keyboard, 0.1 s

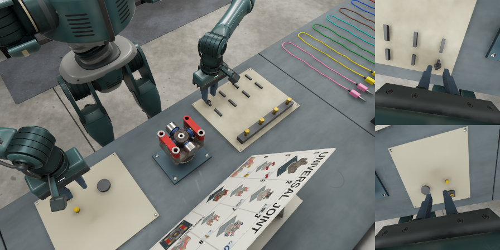R -270 599 209, 0 100 -1, -78 0 -63, 27. L 80 668 571, 2 100 -2, -79 1 -62, 28. Base. Camera 716, 1 83 55, 100 -1 0

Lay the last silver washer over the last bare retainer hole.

L> d1 f5
